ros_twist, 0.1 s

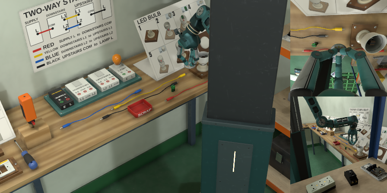R 384 256 108, 0 -1 -100, 34 -94 1, 9, tips 0 -12 152, 11 6 152, -12 7 152. Base. Camera -1312 -44 1240, 76 23 -61, 25 -97 -6

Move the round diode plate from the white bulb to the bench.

twist: {linear: {x: -0.023, y: 0.006, z: -0.177}, angular: {x: 0.06, y: 0.05, z: 0.00}}
gripper: {position: 0.000}
thumb: {thumb_x: 0.000, thumb_y: 0.000, thumb_z: 0.000}
index: {index_x: 0.000, index_y: 0.000, index_z: 0.000}
middle: {middle_x: 0.000, middle_y: 0.000, middle_z: 0.000}
cmd_vel: {linear: {x: 0.000, y: 0.000}, angular: {z: 0.00}}
